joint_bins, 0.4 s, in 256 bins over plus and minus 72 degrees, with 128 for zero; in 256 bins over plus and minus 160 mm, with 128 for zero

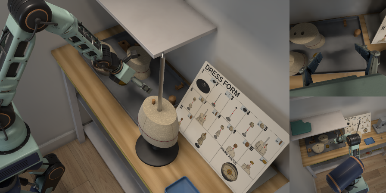R joints 8 26 10 125 29 -5 142, 578 13 102, 57 3 -82, 13 -99 6, 124. Torso joints 312. Base. Camera 22 -837 1168, 38 54 -75, 83 -56 1

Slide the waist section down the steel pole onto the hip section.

167 144 168 119 100 136 112 229 128 128 128 128
